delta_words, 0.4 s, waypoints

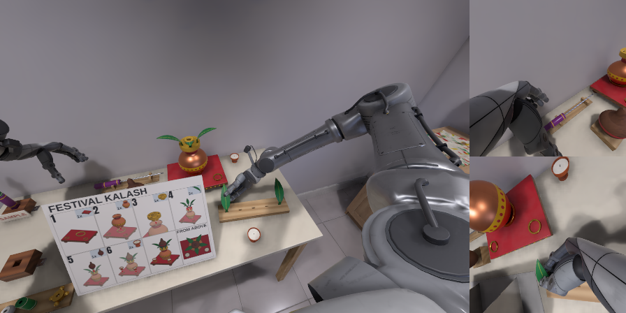R -31 600 435, -75 33 -58, -4 85 53, 0, tips 17 41 134, 25 58 135, 6 57 136, -11 56 132. L -591 473 458, 39 92 -5, 6 -8 -99, 99, tips 9 7 134, 25 -109 135, 6 -109 135, -12 -110 131. Base. Head -26 42. Camera 1397, 0 67 74, 100 0 0

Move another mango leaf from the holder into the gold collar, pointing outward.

R left 3 up 43 away 1 tipaway 2 cw 1 open 1t501515495i499496498m500494497r500496498 L right 0 open 1t499500500 B500500500 E501500
